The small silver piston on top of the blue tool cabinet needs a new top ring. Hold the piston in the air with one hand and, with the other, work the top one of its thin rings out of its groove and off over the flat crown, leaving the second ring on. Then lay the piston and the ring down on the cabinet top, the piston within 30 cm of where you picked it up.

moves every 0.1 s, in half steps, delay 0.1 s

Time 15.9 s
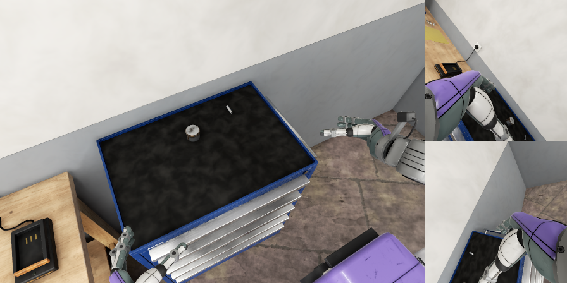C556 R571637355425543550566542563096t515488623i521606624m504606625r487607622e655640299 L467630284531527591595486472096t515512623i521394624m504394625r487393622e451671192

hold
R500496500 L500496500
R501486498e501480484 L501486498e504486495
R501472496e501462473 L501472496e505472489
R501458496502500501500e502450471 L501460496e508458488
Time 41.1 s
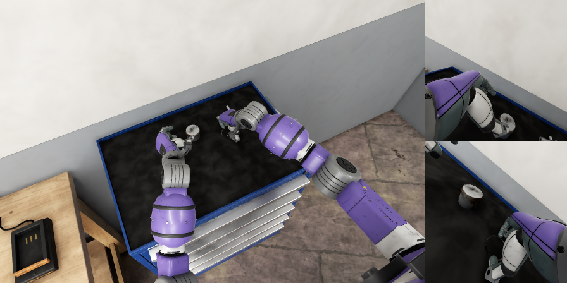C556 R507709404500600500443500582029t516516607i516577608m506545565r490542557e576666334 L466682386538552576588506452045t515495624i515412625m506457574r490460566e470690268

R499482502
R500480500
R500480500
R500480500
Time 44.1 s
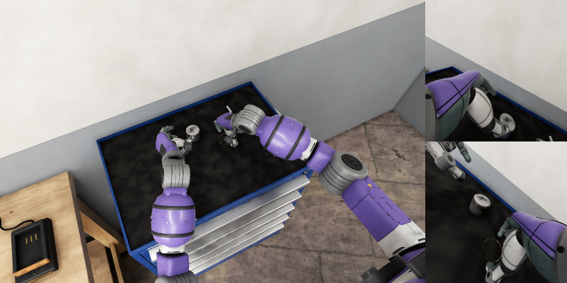C556 R504704396499600499443500582040t515509616i515584617m506544571r490541563e581665336 L466682386539552576588505452045t515495624i515412625m506457574r490460566e470690268

R517440484490500514500r500500502
R525434478486500521500
R526440476483500524500
R523450477483500522500
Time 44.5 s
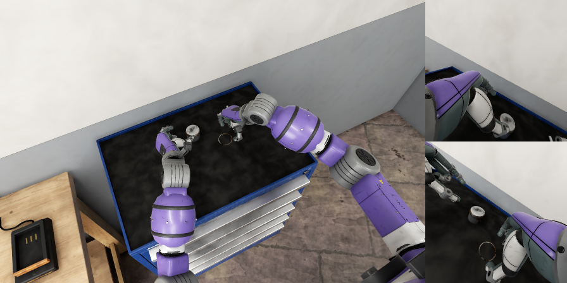C556 R508689392485598490443500582040t515509617i515585617m506543574r490540566e591662339 L466682386539552576588505452045t515495624i515412625m506457574r490460566e470690268

R513472485490500512500
R505490495
hold
hold
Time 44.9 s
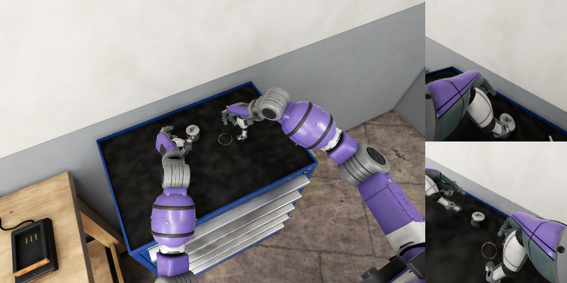C556 R509685390480597486443500582040t515509617i515585617m506543574r490540566e594662340 L466682386539552576588505452045t515495624i515412625m506457574r490460566e470690268

hold
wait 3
R500500500499500502500
hold
hold
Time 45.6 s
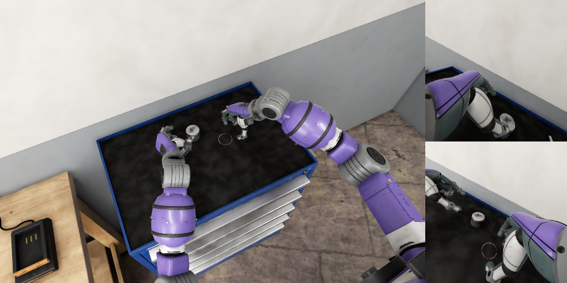C556 R509685390480597486443500582040t515509617i515585617m506543574r490540566e595662340 L466682386539552576588505452045t515495624i515412625m506457574r490460566e470690268

hold
hold
hold
hold
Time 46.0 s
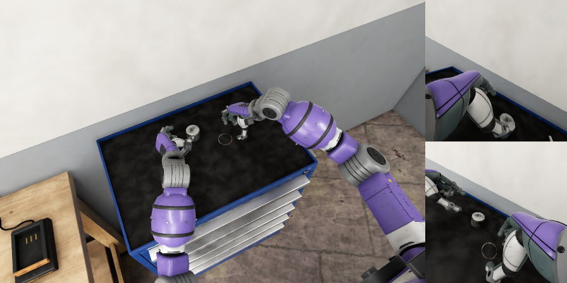C556 R509685390480597486443500582040t515509617i515585617m506543574r490540566e595662340 L466682386539552576588505452045t515495624i515412625m506457574r490460566e470690268

hold
hold
hold
hold
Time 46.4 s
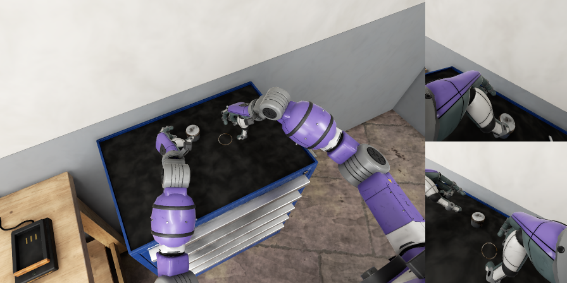C556 R509685390480597486443500582040t515509617i515585617m506543574r490540566e595662340 L466682386539552576588505452045t515495624i515412625m506457574r490460566e470690268

done
